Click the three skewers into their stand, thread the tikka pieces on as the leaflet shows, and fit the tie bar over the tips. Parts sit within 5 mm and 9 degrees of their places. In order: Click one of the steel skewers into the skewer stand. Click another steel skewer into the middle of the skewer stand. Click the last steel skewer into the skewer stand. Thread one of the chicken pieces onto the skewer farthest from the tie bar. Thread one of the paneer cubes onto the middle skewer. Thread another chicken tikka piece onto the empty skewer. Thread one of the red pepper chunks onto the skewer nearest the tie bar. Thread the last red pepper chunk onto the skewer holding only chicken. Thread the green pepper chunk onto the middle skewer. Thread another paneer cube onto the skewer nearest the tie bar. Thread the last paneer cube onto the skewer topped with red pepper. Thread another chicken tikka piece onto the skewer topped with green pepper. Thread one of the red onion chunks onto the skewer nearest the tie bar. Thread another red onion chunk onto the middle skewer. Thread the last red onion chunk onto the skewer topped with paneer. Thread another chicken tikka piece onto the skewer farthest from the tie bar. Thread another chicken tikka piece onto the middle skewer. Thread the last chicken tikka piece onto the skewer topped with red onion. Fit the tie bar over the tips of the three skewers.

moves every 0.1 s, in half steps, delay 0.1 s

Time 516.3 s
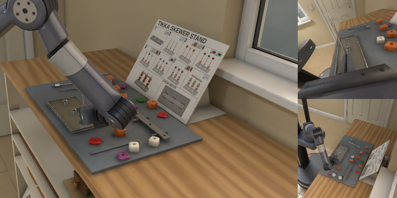C524 R456631505445538574580500560005e433543466

hold
hold
hold
hold
R510482486
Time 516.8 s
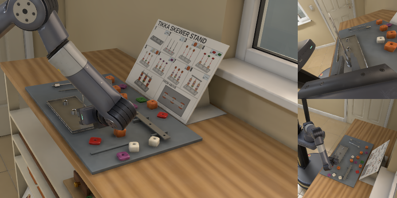C524 R455631505445538574580500560022e433543466

R521464472
R530456472495496497500
R530460485491490494503
R525472514486484488500
